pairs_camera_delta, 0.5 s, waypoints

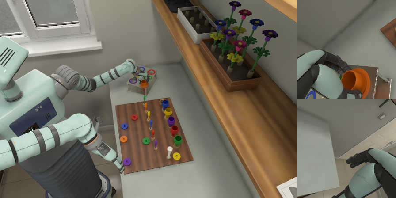R -139 240 772, -1 67 74, 83 41 -37, 81, tips 13 -10 103, 18 89 104, 3 90 105. L -33 -122 1462, 0 67 74, -87 36 -33, 37, tips 13 -14 104, 18 -63 105, 4 -63 105. Base. Camera 1096, 1 -67 -74

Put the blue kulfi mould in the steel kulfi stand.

L: position x=+28 y=-2 z=-57 rotation rx=-0.5 ry=+3.5 rz=+3.8 grip=+33 thumb thumb_x=+0 thumb_y=+16 thumb_z=+0 index index_x=+0 index_y=-17 index_z=+0 middle middle_x=+0 middle_y=-17 middle_z=+0 | base forward=+0 left=+0 turn_left=+0.0
